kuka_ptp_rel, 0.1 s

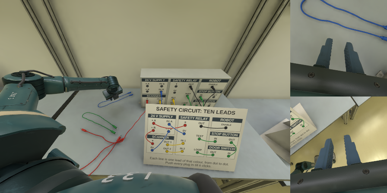R joints 96 102 -67 128 96 -92 27, 337 -417 361, 42 0 -91, 1 -100 1, 22. L joints 77 67 -99 92 51 -69 102, 508 484 102, 29 42 -86, 88 -46 8, 25. Torso joints 495. Base. Head 26 40. Camera 105 38 583, 69 34 -64, 44 -90 0

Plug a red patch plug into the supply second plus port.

R: PTP_REL {A1 -0.06, A2 0.06, A3 -0.11, A4 -0.15, A5 -0.03, A6 0.13, A7 -0.19}
L: PTP_REL {A1 0.03, A2 -0.09, A3 0.00, A4 0.01, A5 -0.02, A6 -0.13, A7 0.05}
SET_base({forward 1.0, left -6.2, turn_left 1.07})
